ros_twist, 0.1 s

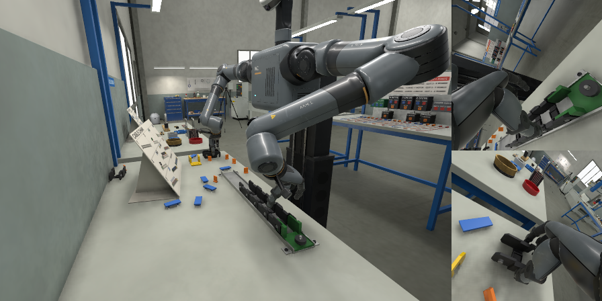R 240 -445 32, 1 0 -100, -20 -98 0, 36, tips 17 10 124, 27 82 125, 6 44 75, -13 40 66. L 237 328 93, -3 -42 -91, 98 15 -10, 54, tips 17 1 123, 28 -94 125, 6 -44 75, -13 -40 66. Base. Camera 580 837 410, -30 -91 -27, -95 32 -3

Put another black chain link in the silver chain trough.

right_twist: {linear: {x: 0.000, y: -0.002, z: 0.017}, angular: {x: 0.00, y: 0.00, z: 0.00}}
right_gripper: {position: 0.019}
right_thumb: {thumb_x: 0.009, thumb_y: 0.106, thumb_z: -0.020}
right_index: {index_x: -0.010, index_y: -0.091, index_z: -0.022}
right_middle: {middle_x: 0.000, middle_y: 0.000, middle_z: -0.020}
right_ring: {ring_x: 0.000, ring_y: 0.000, ring_z: -0.020}
left_twist: {linear: {x: 0.000, y: 0.000, z: 0.000}, angular: {x: 0.00, y: 0.00, z: 0.00}}
left_gripper: {position: 0.054}
left_thumb: {thumb_x: 0.000, thumb_y: 0.000, thumb_z: 0.000}
left_index: {index_x: 0.000, index_y: 0.000, index_z: 0.000}
left_middle: {middle_x: 0.000, middle_y: 0.000, middle_z: 0.000}
left_ring: {ring_x: 0.000, ring_y: 0.000, ring_z: 0.000}
cmd_vel: {linear: {x: 0.000, y: 0.000}, angular: {z: 0.00}}
